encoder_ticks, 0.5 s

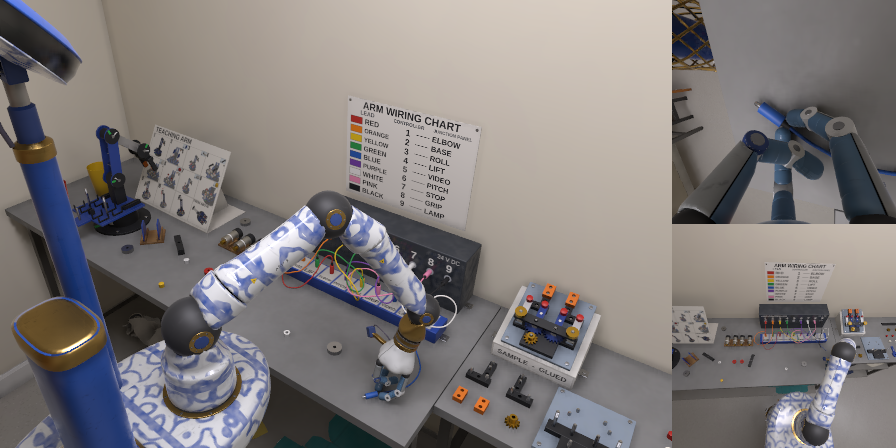R joints 19 56 -21 94 21 56 -14, 391 -224 815, -31 21 -93, 75 -55 -37, 20, tips 0 28 102, 12 5 145, -12 5 145. Torso joints 575. Base. Camera -372 -681 1841, 67 52 -53, 62 -79 1
2267,2686,1813,3123,2285,2684,1888,20,0,28,102,12,5,145,-12,5,145,575,0,0,2048

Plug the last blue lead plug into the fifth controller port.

2268,2692,1815,3124,2286,2681,1887,11,0,28,102,-5,-1,136,6,-2,135,575,0,0,2048
